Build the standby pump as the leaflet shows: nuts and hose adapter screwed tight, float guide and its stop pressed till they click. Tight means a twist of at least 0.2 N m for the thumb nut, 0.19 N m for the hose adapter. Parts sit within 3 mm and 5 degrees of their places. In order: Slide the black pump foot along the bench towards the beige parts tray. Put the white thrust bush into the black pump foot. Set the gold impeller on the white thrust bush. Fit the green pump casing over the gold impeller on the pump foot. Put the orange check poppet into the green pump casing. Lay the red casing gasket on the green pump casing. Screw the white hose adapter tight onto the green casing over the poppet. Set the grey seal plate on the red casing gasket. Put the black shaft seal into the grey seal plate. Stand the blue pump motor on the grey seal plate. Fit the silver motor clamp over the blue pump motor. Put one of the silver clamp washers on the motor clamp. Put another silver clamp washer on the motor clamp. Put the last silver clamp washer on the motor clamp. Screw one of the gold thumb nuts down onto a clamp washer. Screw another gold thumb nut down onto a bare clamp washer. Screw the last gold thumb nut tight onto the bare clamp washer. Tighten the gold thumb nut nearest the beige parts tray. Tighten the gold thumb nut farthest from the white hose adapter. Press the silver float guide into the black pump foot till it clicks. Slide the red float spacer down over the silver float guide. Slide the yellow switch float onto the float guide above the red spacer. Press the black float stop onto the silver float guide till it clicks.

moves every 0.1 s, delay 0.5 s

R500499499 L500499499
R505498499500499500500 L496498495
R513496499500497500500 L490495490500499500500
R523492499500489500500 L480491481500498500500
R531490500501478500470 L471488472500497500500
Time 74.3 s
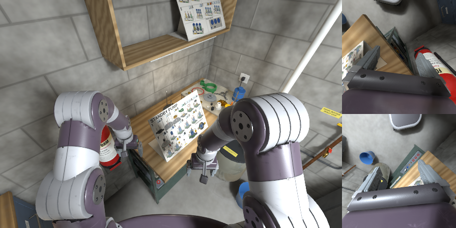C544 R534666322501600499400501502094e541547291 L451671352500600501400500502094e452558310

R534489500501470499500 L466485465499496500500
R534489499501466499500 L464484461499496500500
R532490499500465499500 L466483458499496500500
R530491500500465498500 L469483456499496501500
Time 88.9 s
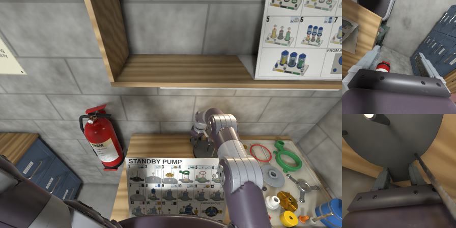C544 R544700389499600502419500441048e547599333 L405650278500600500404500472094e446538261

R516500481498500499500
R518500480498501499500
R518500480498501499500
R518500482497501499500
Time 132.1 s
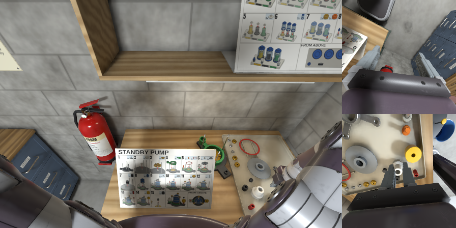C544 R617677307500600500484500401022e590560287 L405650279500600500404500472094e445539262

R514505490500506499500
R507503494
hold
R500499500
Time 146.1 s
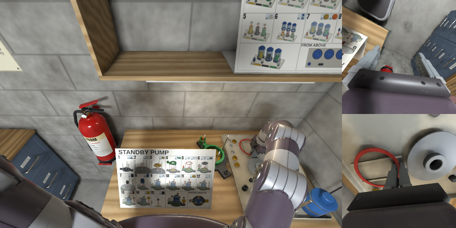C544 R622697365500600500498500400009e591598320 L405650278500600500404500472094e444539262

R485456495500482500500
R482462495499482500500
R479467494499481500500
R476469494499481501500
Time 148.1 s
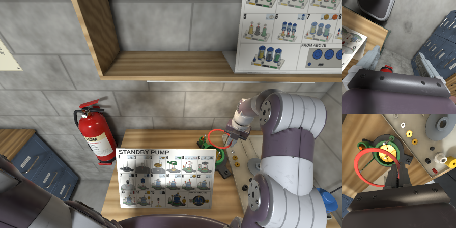C544 R574657355500600500584500446009e561555303 L405650279500600500404500472094e445539262

R500531499
R500520499
R500509499
R500502499
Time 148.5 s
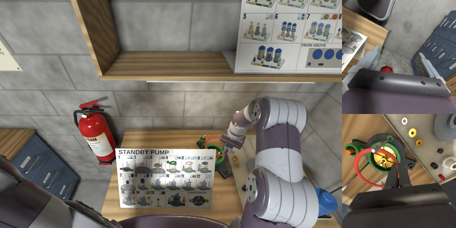C544 R574675354500600500584500446009e563565311 L405650279500600500404500472094e445539262

hold
hold
R500500499
R501502499
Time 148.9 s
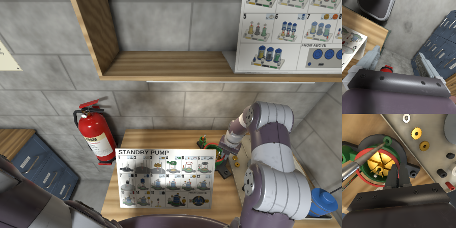C544 R574685354500600500584500446009e564571315 L405650278500600500404500472094e445539262

R501504500
R500504500
R500504500
hold
R500500499
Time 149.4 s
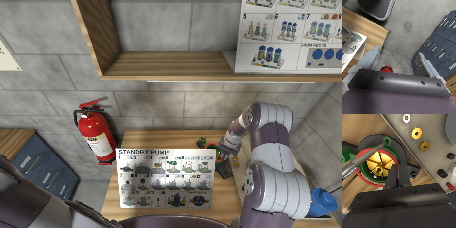C544 R574685354500600500584500446009e564571316 L405650279500600500404500472094e445539262

hold
hold
hold
R500500499500500500514
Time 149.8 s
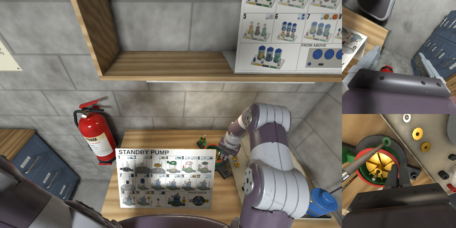C544 R574688355500600500584500446009e564573317 L405650279500600500404500472094e445539262

hold
R500499500
hold
R500498499
R501495497
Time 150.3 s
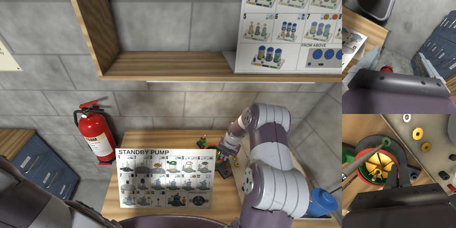C544 R574688354500600500584500446017e564573317 L405650279500600500404500472094e445539262

R503491495
R508490489500502500500
R515492480500505500521
R523492470500509500500
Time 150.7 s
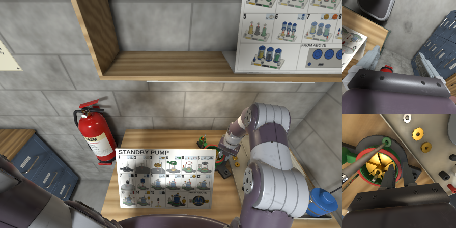C544 R574688355500600500584500446023e564573317 L405650279500600500404500472094e445539262

R529492462500513500500
R530493460500516500500
R530495460499518500500
R530497460499519500500
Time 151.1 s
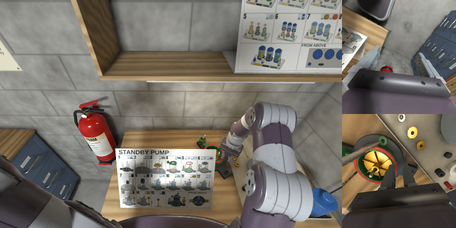C544 R577684350500600501582500443040e566569313 L405650278500600500404500472094e445539262

R530497461499518499500
R530498461499515499500
R529499463499512500500
R522498471499507500500
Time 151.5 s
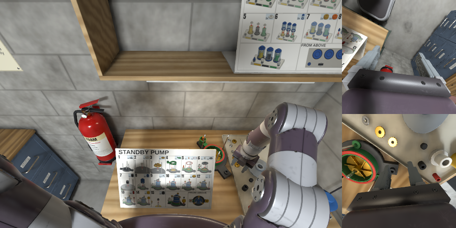C544 R589681334499600501567501426044e574563304 L405650279500600500404500472094e445539262

R514498481
R507499491
R502500497499500499500
hold
